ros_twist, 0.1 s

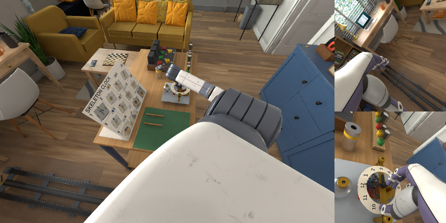R 423 -607 122, 2 -3 -100, 2 -100 3, 42, tips 15 18 125, 23 74 125, 6 76 125, -10 41 66, -21 39 59. L 537 154 493, 0 0 -100, -100 0 0, 96, tips 15 12 123, 21 -106 124, 4 -106 125, -13 -107 122, -28 -104 102. Base. Head -52 55. Camera 92 -52 738, 36 -45 -82, -78 -62 0

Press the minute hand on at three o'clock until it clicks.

right_twist: {linear: {x: -0.002, y: 0.014, z: -0.006}, angular: {x: 0.00, y: 0.00, z: 0.00}}
right_gripper: {position: 0.044}
right_thumb: {thumb_x: 0.000, thumb_y: 0.000, thumb_z: 0.000}
right_index: {index_x: 0.000, index_y: 0.000, index_z: 0.000}
right_middle: {middle_x: 0.000, middle_y: 0.000, middle_z: 0.000}
right_ring: {ring_x: 0.000, ring_y: 0.000, ring_z: 0.000}
right_little: {little_x: 0.000, little_y: 0.000, little_z: 0.000}
left_twist: {linear: {x: -0.004, y: 0.002, z: 0.003}, angular: {x: 0.00, y: 0.00, z: 0.00}}
left_gripper: {position: 0.096}
left_thumb: {thumb_x: 0.000, thumb_y: 0.000, thumb_z: 0.000}
left_index: {index_x: 0.000, index_y: 0.000, index_z: 0.000}
left_middle: {middle_x: 0.000, middle_y: 0.000, middle_z: 0.000}
left_ring: {ring_x: 0.000, ring_y: 0.000, ring_z: 0.000}
left_little: {little_x: 0.000, little_y: 0.000, little_z: 0.000}
cmd_vel: {linear: {x: 0.000, y: 0.000}, angular: {z: 0.00}}
head: {pan: 0.00, tilt: 0.00}
